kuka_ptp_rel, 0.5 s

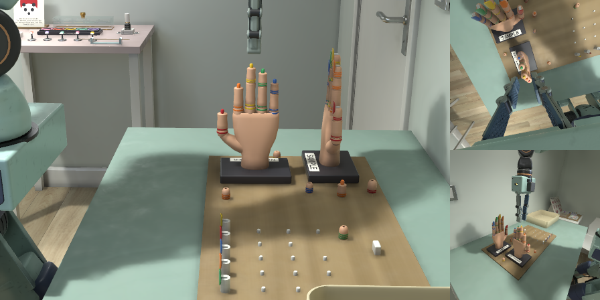R joints -35 23 6 89 -2 68 40, 423 324 286, 0 0 -100, 1 -100 0, 29. Torso joints 354. Base. Camera 456 -952 546, -6 93 -35, 100 7 0

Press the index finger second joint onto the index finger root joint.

PTP_REL {A1 0.27, A2 1.61, A3 -4.02, A4 -4.89, A5 1.74, A6 3.00, A7 14.21}
